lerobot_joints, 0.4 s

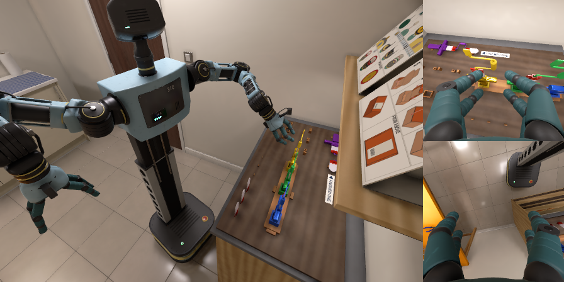R joints 64 134 -49 135 -62 92 98, 224 -430 1269, 0 0 -100, 0 100 0, 112, tips 19 -66 131, 19 66 131, -19 66 131, -19 -66 131. L joints 28 75 -40 127 30 -73 162, 512 355 1139, 66 26 -70, 34 -94 -2, 35, tips 19 26 131, 19 -26 131, -19 -26 131, -19 26 131. Torso joints 885. Base. Camera 704 -376 1725, -51 55 -66, 76 65 -3
{"right_j1.pos": 64.4, "right_j2.pos": 134.3, "right_j3.pos": -49.2, "right_j4.pos": 135.3, "right_j5.pos": -62.2, "right_j6.pos": 92.1, "right_j7.pos": 97.9, "right_grip.pos": 100, "right_thumb_x.pos": 18.6, "right_thumb_y.pos": -65.9, "right_thumb_z.pos": 131.1, "right_index_x.pos": 18.6, "right_index_y.pos": 65.7, "right_index_z.pos": 131.2, "right_middle_x.pos": -18.6, "right_middle_y.pos": 65.7, "right_middle_z.pos": 131.2, "right_ring_x.pos": -18.6, "right_ring_y.pos": -65.7, "right_ring_z.pos": 131.2, "left_j1.pos": 28.1, "left_j2.pos": 74.9, "left_j3.pos": -39.5, "left_j4.pos": 126.7, "left_j5.pos": 30.2, "left_j6.pos": -73.2, "left_j7.pos": 161.7, "left_grip.pos": 32, "left_thumb_x.pos": 18.6, "left_thumb_y.pos": 25.9, "left_thumb_z.pos": 130.9, "left_index_x.pos": 18.6, "left_index_y.pos": -25.7, "left_index_z.pos": 131.1, "left_middle_x.pos": -18.6, "left_middle_y.pos": -26.1, "left_middle_z.pos": 131.0, "left_ring_x.pos": -18.6, "left_ring_y.pos": 25.9, "left_ring_z.pos": 130.9, "t1.pos": 884.6, "forward.pos": 0.0, "left.pos": 0.0, "turn_left.pos": 0.0}

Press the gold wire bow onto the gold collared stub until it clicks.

{"right_j1.pos": 64.4, "right_j2.pos": 134.3, "right_j3.pos": -49.2, "right_j4.pos": 135.3, "right_j5.pos": -62.2, "right_j6.pos": 92.1, "right_j7.pos": 97.9, "right_grip.pos": 100, "right_thumb_x.pos": 18.6, "right_thumb_y.pos": -65.8, "right_thumb_z.pos": 131.2, "right_index_x.pos": 18.6, "right_index_y.pos": 65.7, "right_index_z.pos": 131.2, "right_middle_x.pos": -18.6, "right_middle_y.pos": 65.7, "right_middle_z.pos": 131.2, "right_ring_x.pos": -18.6, "right_ring_y.pos": -65.7, "right_ring_z.pos": 131.2, "left_j1.pos": 28.4, "left_j2.pos": 76.2, "left_j3.pos": -38.7, "left_j4.pos": 129.0, "left_j5.pos": 31.7, "left_j6.pos": -74.7, "left_j7.pos": 162.2, "left_grip.pos": 32, "left_thumb_x.pos": 18.6, "left_thumb_y.pos": 26.5, "left_thumb_z.pos": 131.2, "left_index_x.pos": 18.6, "left_index_y.pos": -25.4, "left_index_z.pos": 130.7, "left_middle_x.pos": -18.6, "left_middle_y.pos": -26.2, "left_middle_z.pos": 130.9, "left_ring_x.pos": -18.6, "left_ring_y.pos": 25.2, "left_ring_z.pos": 131.0, "t1.pos": 884.6, "forward.pos": 0.0, "left.pos": 0.0, "turn_left.pos": 0.0}
